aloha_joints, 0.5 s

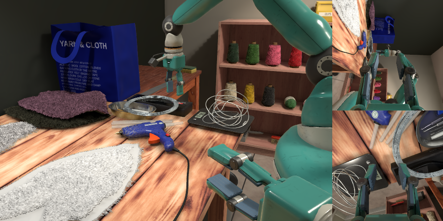R joints 39 28 86 -20 56 -66, 419 -536 132, -2 0 -100, 60 -80 -1, 43. L joints 33 28 137 -98 -74 -85, 418 147 236, 47 -88 0, 0 0 100, 36. Torso joints 523. Camera 504 452 446, -5 -93 -37, -100 6 -2
[0.576, 0.493, 2.399, -1.702, -1.287, -1.481, 0.37, 0.674, 0.493, 1.498, -0.344, 0.970, -1.148, 0.45, 0.523]

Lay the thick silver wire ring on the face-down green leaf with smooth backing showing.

[0.576, 0.495, 2.398, -1.702, -1.287, -1.480, 0.37, 0.641, 0.573, 1.403, -0.337, 0.984, -1.088, 0.45, 0.523]
